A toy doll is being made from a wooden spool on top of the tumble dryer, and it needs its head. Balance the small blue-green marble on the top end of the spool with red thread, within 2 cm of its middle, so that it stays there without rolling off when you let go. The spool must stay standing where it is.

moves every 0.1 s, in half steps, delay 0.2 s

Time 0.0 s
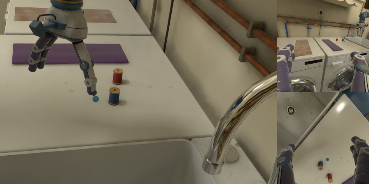C533 R473594399495599491414501550126t500425646i512574647m488574647e454523323 L328583543599505487487495401126t500575645i512426647m488426647e269519493

R492494470497500501500 L495496496
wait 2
L494498495499498502500
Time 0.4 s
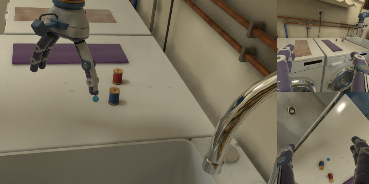C533 R475592400497600491414502550126t500425646i512574647m488574647e454511326 L328583544599505487488495401126t500575645i512426647m488426647e269519493

R494496466
hold
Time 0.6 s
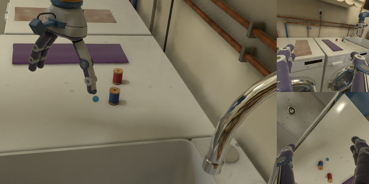C533 R474592401497600492414501550126t500425646i512574647m488574647e454512326 L327584545599505487488495401126t500575645i512426647m488426647e269519493

hold
hold
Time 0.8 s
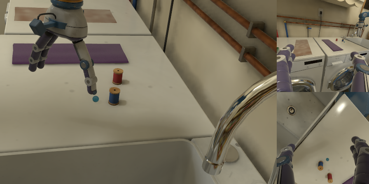C533 R474593400496600492414501550126t500425646i512574647m488574647e454512326 L328583544599506488488495401126t500575645i512426647m488426647e269519493

hold
Rt500501500i500499500m500499500
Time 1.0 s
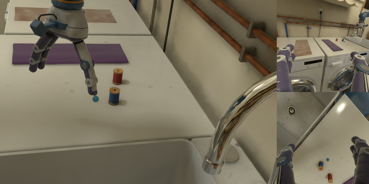C533 R474593401496600491414501550126t500425646i512574647m488574647e454512326 L328584544599506488488495401126t500575645i512426647m488426647e269519493

R494494471501492503500t500512500i500488500m500488500
R496494476501480503500
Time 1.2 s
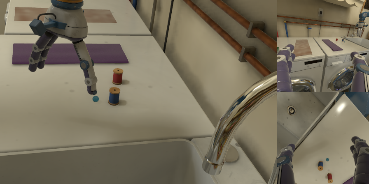C533 R474593401496600491414501550126t500425646i512574647m488574647e454512326 L327584544599506488488495401126t500575645i512426647m488426647e269519493

R499496488498470499500t500511499i500489499m500489499
R499498497496466498500t500507499i500490499m500490499
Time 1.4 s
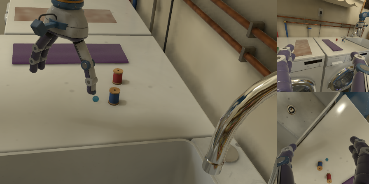C533 R475593401496600492410500544113t500434646i512564647m488564647e454509327 L328584544599506488488495401126t500575645i512426647m488426647e269519493

R500500504496464500500t500506500i500489500m500489500
R502502505496462500500t500506500i500488500m500488500
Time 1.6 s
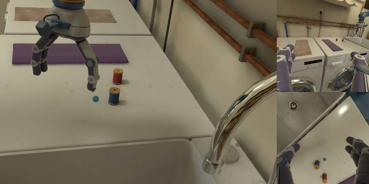C533 R475593402499599490405502533103t500439645i512559647m488559647e454499334 L328584544599506488488495401126t500575645i512426647m488426647e269519493

R504506506496462500500t500506500i500487499m500487499
R505508504496462500500t500507500i500488495m500488495
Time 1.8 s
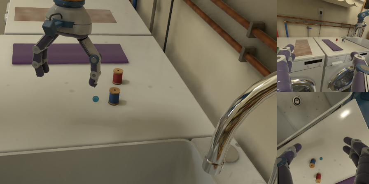C533 R476594405501599488402503519092t500442646i512552647m488552647e453492341 L327584544599506488488495401126t500575645i512426647m488426647e269519493

R502508505496464500500t500508500i500488489m500488489
R502508505494464499500t500509500i500487485m500487485
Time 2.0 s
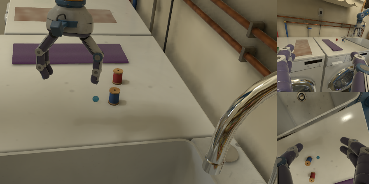C533 R477595407503599486400503505080t500446646i512544645m488544645e452488349 L328584544599506488488495401126t500575645i512426647m488426647e269519493

R504510506494464499500t500509497i500489489m500489489
R504512506494462499500t500509493i500496494m500496494
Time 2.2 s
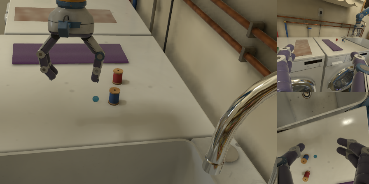C533 R478596409505599484400503491067t500451646i512535637m488535637e452485355 L328584544599506488488495401126t500575645i512426647m488426647e269519493

R505514504494462499500t500509489i500497498m500497498
R503514503495462497500t500512486i500497499m500497499
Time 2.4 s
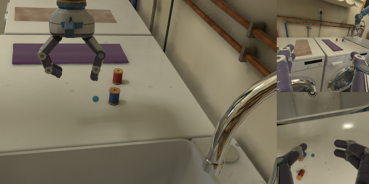C533 R478598411507598483403503477055t500457643i512530631m488530631e451484361 L327584544599506488488495401126t500575645i512426647m488426647e269519493

R503514503496462498500t500511490i500497500m500497500
R503514503494462499500t500507498i500498500m500498500
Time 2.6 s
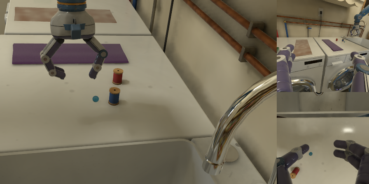C533 R479600413511598482407503463048t500464635i512529631m488529631e450483366 L328584544599506488488495401126t500575645i512426647m488426647e269519493

R503514503494464499500t500505503i500493498m500493498
R503516503494464499500t500497501i500499500m500499500
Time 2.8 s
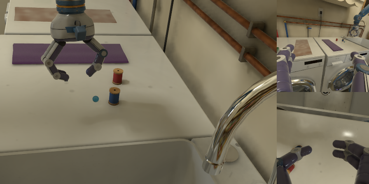C533 R480602414514597482414503450040t500470630i512527631m488527631e449483371 L327584544599506488488495401126t500575645i512426647m488426647e269519493

R503516503495464497500t500499497i500501500m500501500
R503516503495462497500t500501497i500503501m500503501
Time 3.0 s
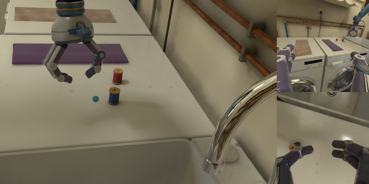C533 R480604416516597482421502439036t500471633i512524630m488524630e448484374 L327584544599506488488495401126t500575645i512426647m488426647e269519493

R502516501494462499500 L495496496
R502516501494464499500
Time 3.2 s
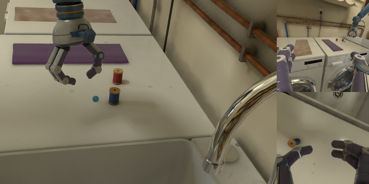C533 R481606417520596482431501428039t500470630i512526630m488526630e448484378 L328584544599506488488495401126t500575645i512426647m488426647e269519493

R502516501494464499500
R503516503495464497500
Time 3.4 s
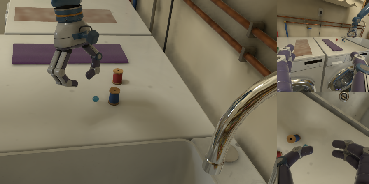C533 R481608419522596483442499419038t500472630i512527630m488527630e447485381 L328584544599506488488495401126t500575645i512426647m488426647e269519493

R503518503495464497500
R502518501494462499500
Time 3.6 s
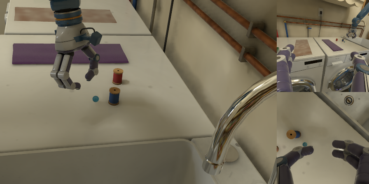C533 R482610420525596484453497412038t500472630i512527630m488527630e447486383 L328584544599506488488495401126t500575645i512426647m488426647e269519493

R502518501494462499500
R502516501495462497500
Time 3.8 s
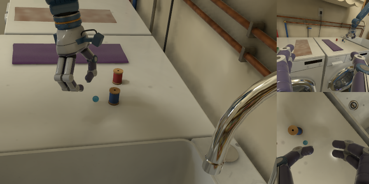C533 R482612421527595485466495406038t500472630i512527630m488527630e447487386 L328584544599506488488495401126t500575645i512426647m488426647e269519493

R502518501495462497500
R502518501494464499500
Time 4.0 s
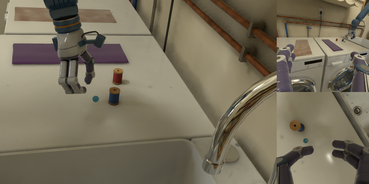C533 R483614423529595488480493402038t500472630i512527630m488527630e447488387 L328584544599506488488495401126t500575645i512426647m488426647e269519493

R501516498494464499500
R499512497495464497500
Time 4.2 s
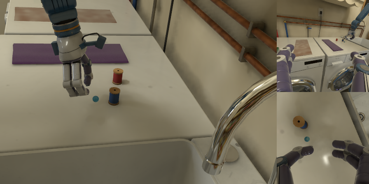C533 R484617424531594490493491401038t500472630i512527630m488527630e447490389 L328584544599506488488495401126t500575645i512426647m488426647e269519493

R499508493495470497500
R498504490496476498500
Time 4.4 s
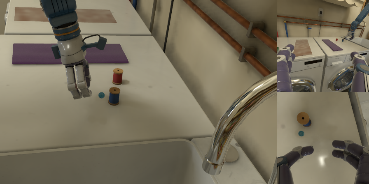C533 R484618425533594492507489401038t500472630i512527630m488527630e447491390 L328584544599506488488495401126t500575645i512426647m488426647e269519493

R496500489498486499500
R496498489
